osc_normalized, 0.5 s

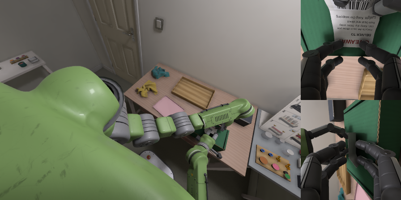R 471 -123 113, 88 -13 -45, -46 -5 -88, 18, tips 18 -17 147, 18 17 147, -18 19 148, -18 -16 146. L 567 -119 93, 8 1 -100, -14 99 0, 29, tips 19 23 146, 18 -22 146, -18 -24 147, -18 24 146. Base. Camera 84 46 763, 42 37 -83, 66 -75 0

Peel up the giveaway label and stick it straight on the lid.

[-0.017, 0.000, 0.000, 0.000, 0.000, 0.000, 0.72, 0.000, 0.000, 0.000, 0.000, 0.000, 0.000, 0.000, -0.015, -0.006, 0.000, 0.000, 0.000, -0.002, -0.003, -0.002, 0.000, 0.000, 0.000, 0.37, 0.000, 0.000, 0.000, 0.000, -0.018, 0.005, 0.000, 0.000, 0.000, 0.000, 0.000, 0.000, 0.000, 0.000, 0.000]
